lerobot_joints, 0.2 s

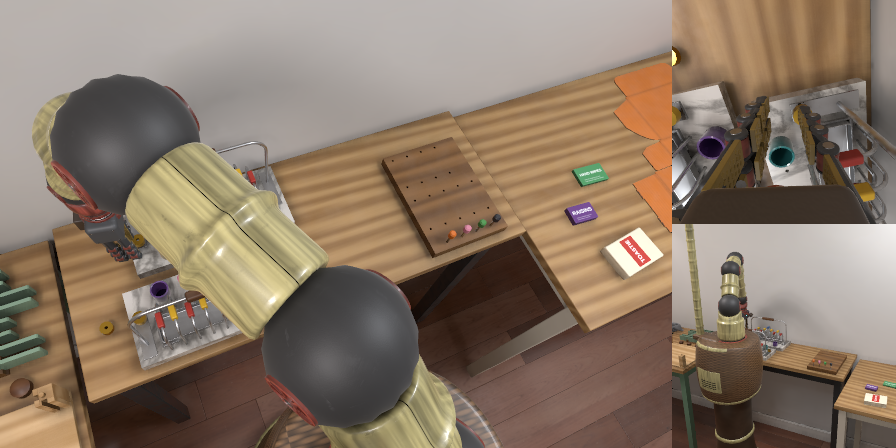R joints -32 38 35 75 -4 29 -51, 578 329 59, 6 -1 -100, 100 -6 6, 31. Torso joints 412. Base. Camera 85 142 1005, 40 -22 -89, -30 -95 10
{"j1.pos": -31.9, "j2.pos": 38.2, "j3.pos": 35.0, "j4.pos": 74.7, "j5.pos": -4.0, "j6.pos": 29.3, "j7.pos": -51.2, "grip.pos": 24, "t1.pos": 412.3, "forward.pos": 0.0, "left.pos": 0.0, "turn_left.pos": 0.0}

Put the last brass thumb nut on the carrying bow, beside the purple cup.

{"j1.pos": -35.8, "j2.pos": 35.9, "j3.pos": 36.3, "j4.pos": 77.7, "j5.pos": -2.7, "j6.pos": 28.2, "j7.pos": -56.8, "grip.pos": 29, "t1.pos": 412.2, "forward.pos": 0.2, "left.pos": -0.1, "turn_left.pos": 0.0}
